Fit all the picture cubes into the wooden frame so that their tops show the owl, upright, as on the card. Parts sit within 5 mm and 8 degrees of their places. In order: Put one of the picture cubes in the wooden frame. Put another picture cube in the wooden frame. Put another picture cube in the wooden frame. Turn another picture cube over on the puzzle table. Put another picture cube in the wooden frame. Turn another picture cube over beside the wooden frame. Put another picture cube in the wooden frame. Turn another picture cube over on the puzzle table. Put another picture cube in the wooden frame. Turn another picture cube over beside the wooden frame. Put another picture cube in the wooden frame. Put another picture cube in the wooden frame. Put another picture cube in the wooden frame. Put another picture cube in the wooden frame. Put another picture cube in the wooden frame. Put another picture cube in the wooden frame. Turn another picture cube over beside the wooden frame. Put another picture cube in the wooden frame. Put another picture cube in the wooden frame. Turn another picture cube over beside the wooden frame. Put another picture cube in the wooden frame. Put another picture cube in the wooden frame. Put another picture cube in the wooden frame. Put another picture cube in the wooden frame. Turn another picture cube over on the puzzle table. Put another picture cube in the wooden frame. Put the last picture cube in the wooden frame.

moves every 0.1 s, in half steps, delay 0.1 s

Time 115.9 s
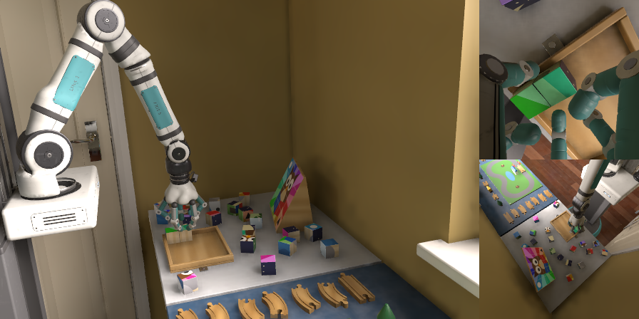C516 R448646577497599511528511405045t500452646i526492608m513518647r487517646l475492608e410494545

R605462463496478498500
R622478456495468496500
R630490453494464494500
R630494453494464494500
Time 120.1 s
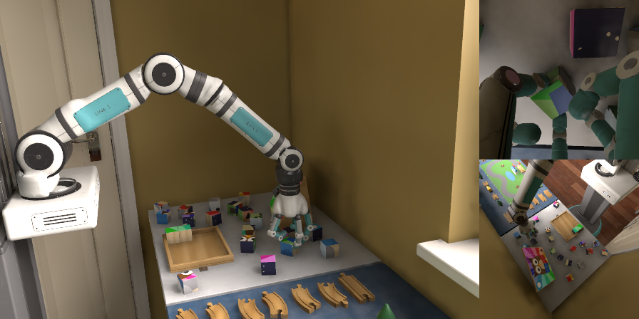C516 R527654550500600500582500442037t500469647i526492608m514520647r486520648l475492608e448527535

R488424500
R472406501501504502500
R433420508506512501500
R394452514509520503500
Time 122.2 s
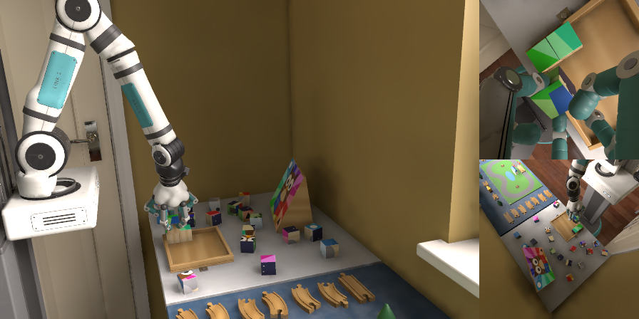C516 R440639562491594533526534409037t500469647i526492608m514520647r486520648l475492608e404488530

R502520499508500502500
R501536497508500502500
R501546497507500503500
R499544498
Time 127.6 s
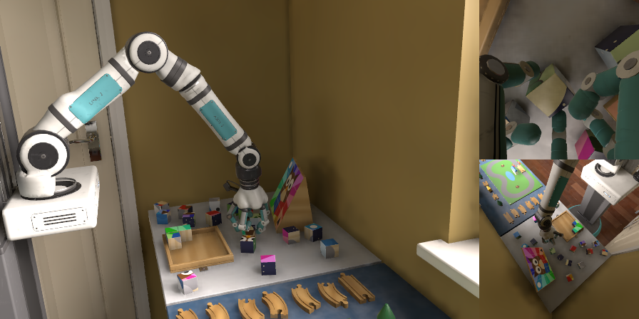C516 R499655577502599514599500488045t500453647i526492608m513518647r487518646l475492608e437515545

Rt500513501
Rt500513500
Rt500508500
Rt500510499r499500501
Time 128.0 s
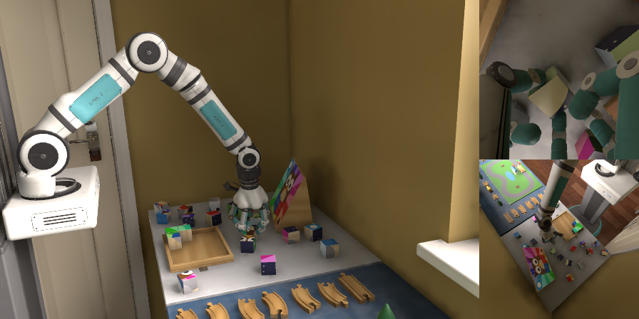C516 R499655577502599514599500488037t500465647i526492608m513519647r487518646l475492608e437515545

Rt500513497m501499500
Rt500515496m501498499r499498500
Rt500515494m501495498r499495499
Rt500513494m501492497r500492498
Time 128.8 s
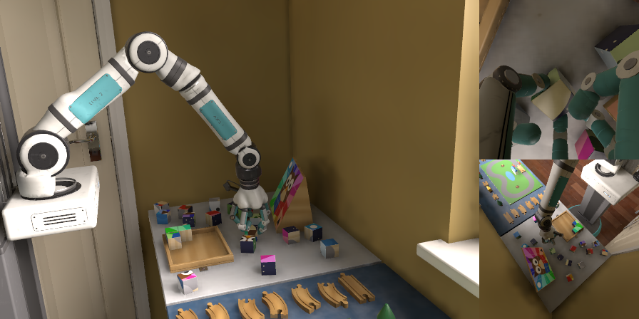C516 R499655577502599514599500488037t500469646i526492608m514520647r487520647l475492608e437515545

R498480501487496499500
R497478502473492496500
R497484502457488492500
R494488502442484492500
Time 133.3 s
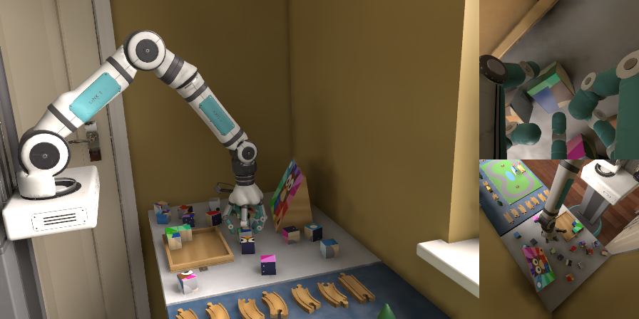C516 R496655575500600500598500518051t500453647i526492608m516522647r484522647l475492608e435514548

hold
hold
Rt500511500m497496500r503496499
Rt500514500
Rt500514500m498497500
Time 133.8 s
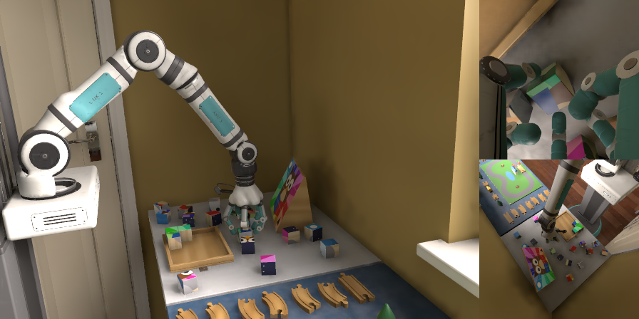C516 R496655575500600500598500518041t500461647i526492608m514519647r486519647l475492608e435514548

Rt500508500r501499500
Rt500507499
Rt500510498m499498499r500498500
Rt500512497m499496499r500497500
Rt500513496m498494498r501495499
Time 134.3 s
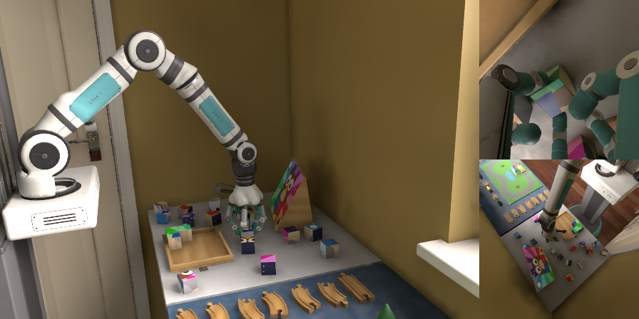C516 R496655575500600500598500518037t500468648i526492608m513520647r487520647l475492608e435514548

Rt500513495m498492497r501493498
Rt500513494m498489496r502490496
hold
hold
R499480498
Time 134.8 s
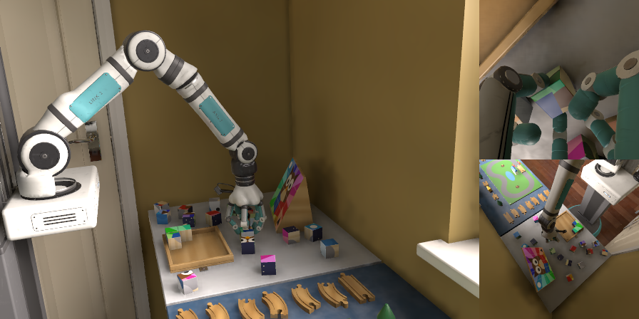C516 R496655575500600500598500518037t500469647i526492608m513520647r487520647l475492608e435514548

R496454498501502502500
R487418494503508501500
R470398491506520501500
R442420485512550507500
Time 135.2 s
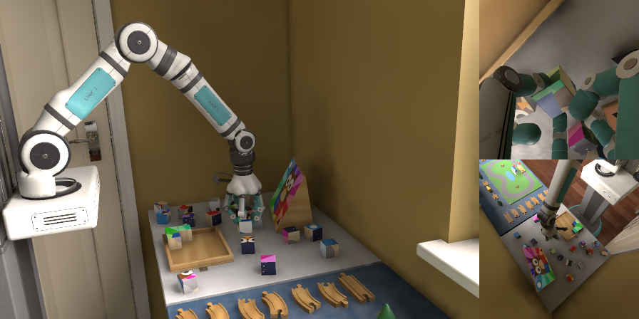C516 R493640574500600502599500511037t500469647i526492608m513520647r487520647l475492608e427505544

R419458479519578511500
R409486478520592516500
R409492478520594520500
R410498480519594526500
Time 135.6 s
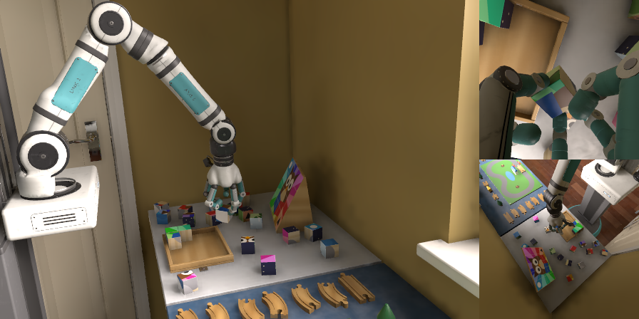C516 R475634570495598517586513451037t500469647i526492608m513520647r487520647l475492608e416495537

R411500477519592528500
R409506478517586530500
R412510479515578531500
R432518484510552522500
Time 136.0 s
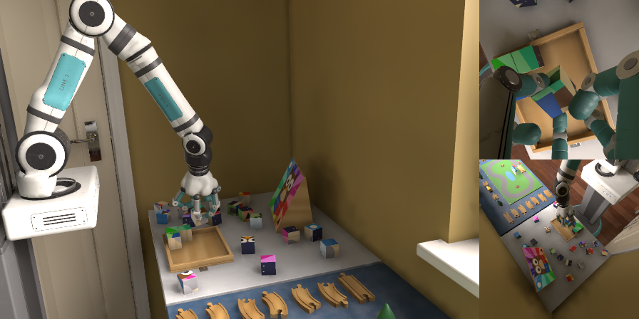C516 R456636566491594534536535413037t500469647i526492608m513520647r487520647l475492608e409490531

R457522490505524511500
R480516494501508504500
hold
hold
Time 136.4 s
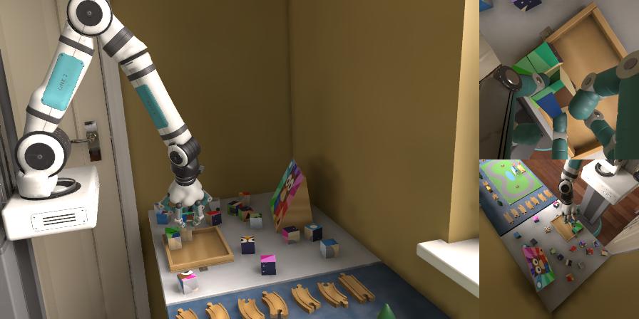C516 R450639565490593536523537410037t500469647i526492608m513520647r487520647l475492608e410491531

hold
R499508498500498500500
R496520498498498501500
R496534498497498499500
R497544499
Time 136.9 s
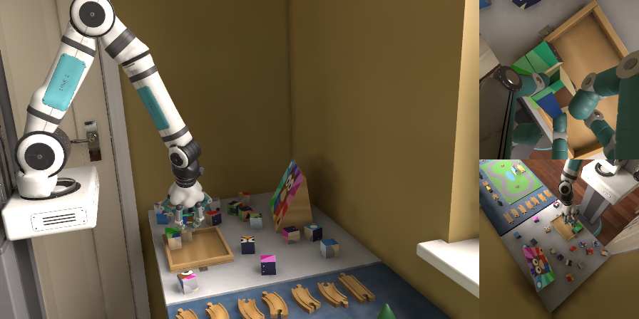C516 R450642565490593535524537410037t500469647i526492608m513520647r487520647l475492608e414493532

R497544499
R497536499
R496524501
R492514503
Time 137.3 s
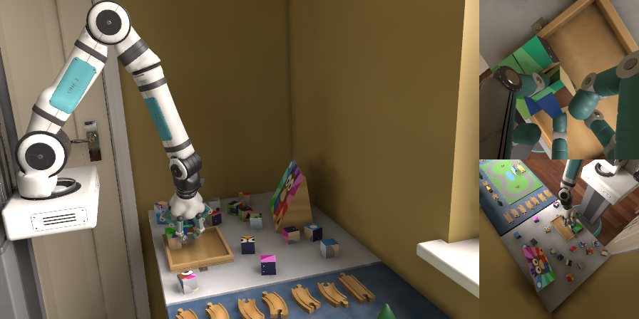C516 R450651565490593535525536410037t500469647i526492608m513520647r487520647l475492608e421498534

R492506503
R496502501
hold
hold
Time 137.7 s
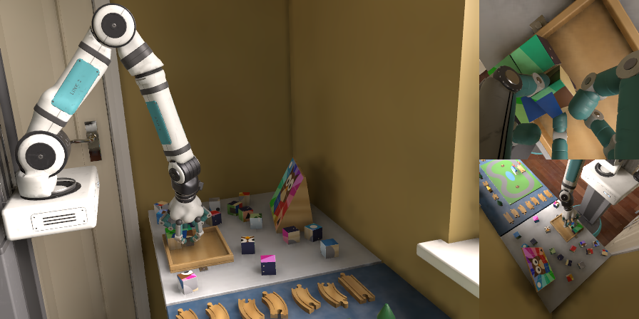C516 R449652566490593535525536410037t500469647i526492608m513520647r487520647l475492608e422498535

hold
Rt500488499m500496498r500496498
Rt500491497m499494497r500494497
Rt500492496m499493497r501494497
Rt500490497m499496499
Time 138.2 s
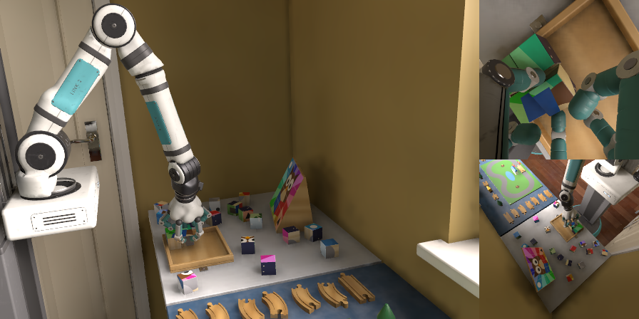C516 R449652566490593535525536410037t500461645i526492608m513515645r487515645l475492608e422498535

Rt500489501m500501501r500501501
Rt500493503m500504502r500503502
Rt500499503r500504502
hold
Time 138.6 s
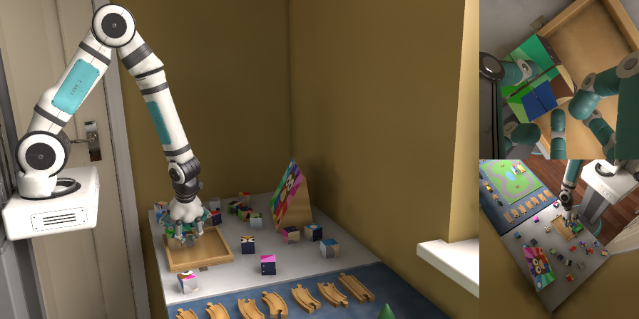C516 R449652566490593535525536410044t500451646i526492608m513517646r487517646l475492608e422498535

hold
R498480497
R504460499502498499500
R532444508508484490500
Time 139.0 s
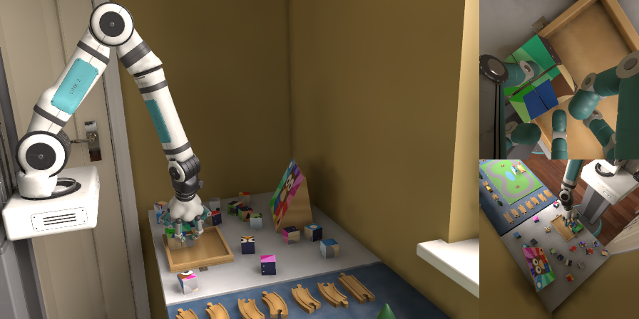C516 R449649566490593535525536410044t500453647i526492608m513517647r487518646l475492608e418496534

R564444518514468481500
R586460525520452472500
R594478527526444466500
R597490527529440460500
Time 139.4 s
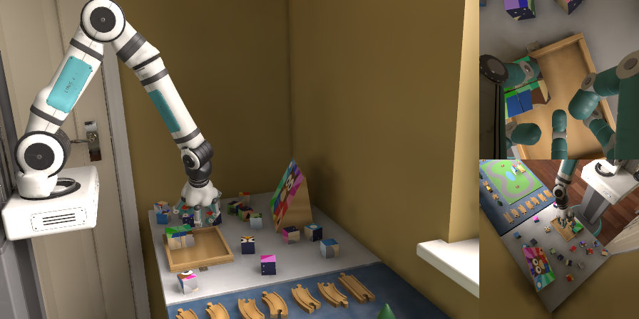C516 R465640572494589545558540429044t500453647i526492608m513517647r487518646l475492608e419496532

R600494528527440454500
R601498530526440449500
R603502530525442448500
R608506530524446446500
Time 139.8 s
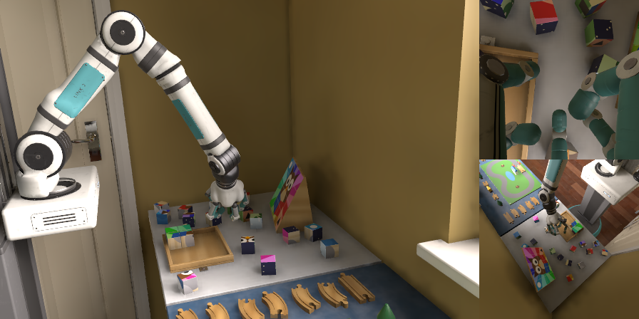C516 R487640579500579561592523470044t500453647i526492608m513517647r487518646l475492608e431505531

R603510530522454450500
R577516523513472465500
R546520513506488484500
R518512505
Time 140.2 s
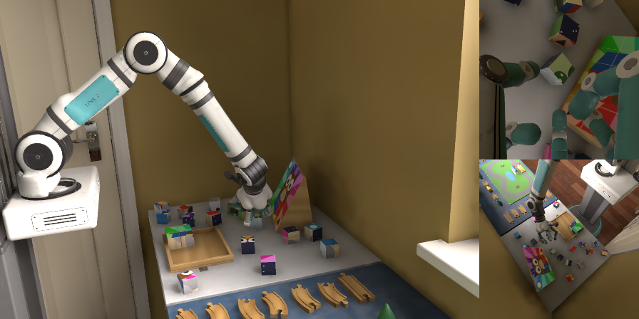C516 R505643585504572569600501494044t500453647i526492608m513517647r487518646l475492608e441516532

R504504499
hold
hold
R498482501493500500500
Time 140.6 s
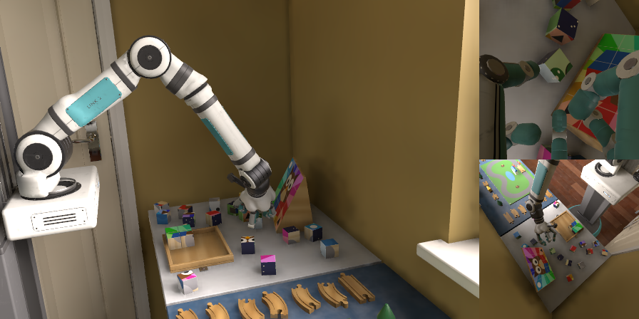C516 R505644585504572570600501494044t500453647i526492608m513517647r487518646l475492608e442517532

R499470506486500500500
R498468516469500501500
R499480527454500504500
R503492534448500505500
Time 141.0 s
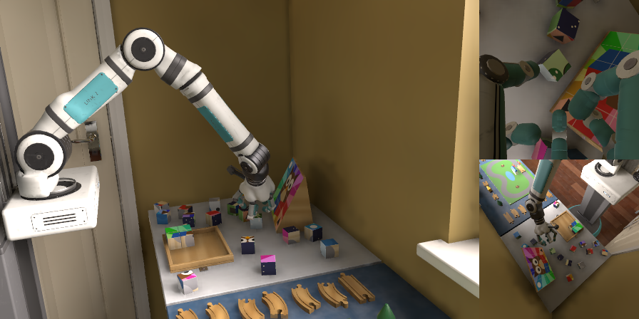C516 R505639588503584553600500494044t500453647i526492608m513517647r487518647l475492608e436511537

R503504534448500505500
R503508534447500503500
R501510535447500503500
R501512538443500504500
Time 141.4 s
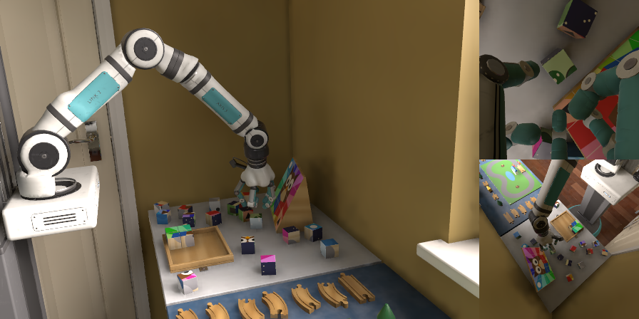C516 R506641595500598518600501494044t500453647i526492608m513517647r487518647l475492608e434514550

R502518539436500504500
R504518538443500501500
R504516531462502501500
R502508518481502500500
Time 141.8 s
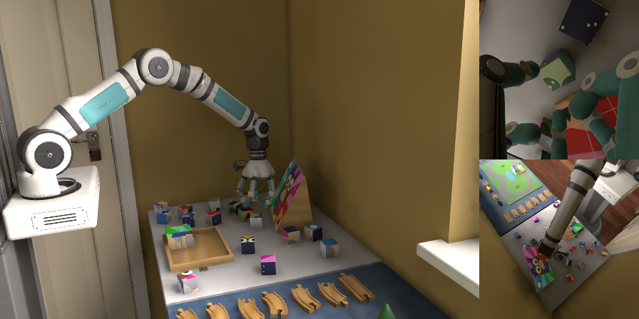C516 R507645602498598481600500494044t500453647i526492608m513517647r487518647l475492608e436528565

R499502506
hold
hold
hold
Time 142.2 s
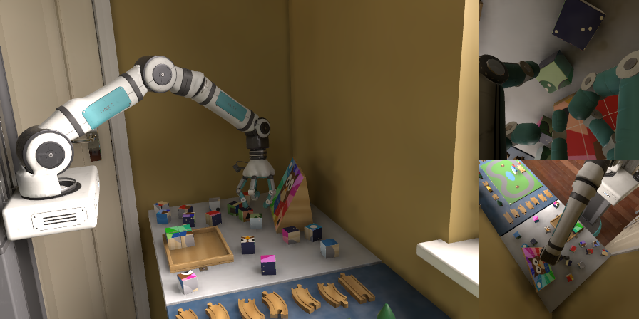C516 R507645603498597478600500494044t500453647i526492608m513517647r487518647l475492608e437530567

R499490498502510499500
R498482497505524497500
R498478494507550493500
R498482489509576492500
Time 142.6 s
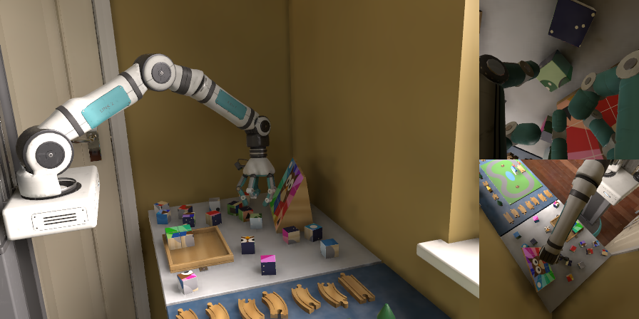C516 R506643603497598481597498475044t500453647i526492608m513517647r487518647l475492608e436528565

R496490486509590492500
R493498483508594495500
R492502481508596497500
R495504482506596498500
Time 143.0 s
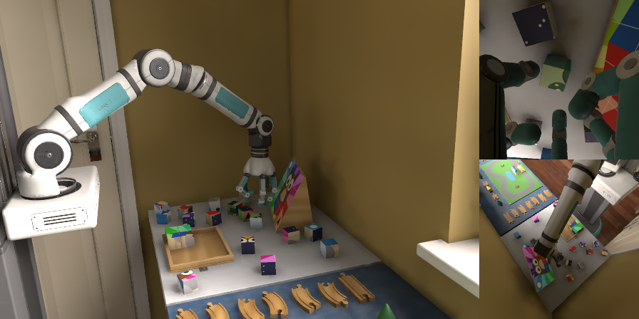C516 R506642600491599491559498419044t500453647i526492608m513517647r487518647l475492608e437525561

R492510484504594502500
R493510486502586503500
R494510487502564503500
R495506489501542502500
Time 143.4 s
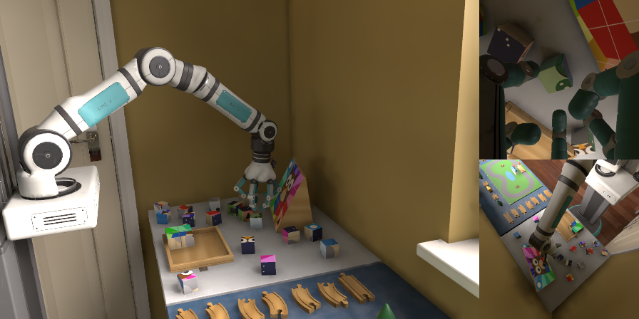C516 R504645598487599500503500400044t500453647i526492608m513517647r487518647l475492608e439525558

R496504491501520502500
hold
R499498498500500500500
hold
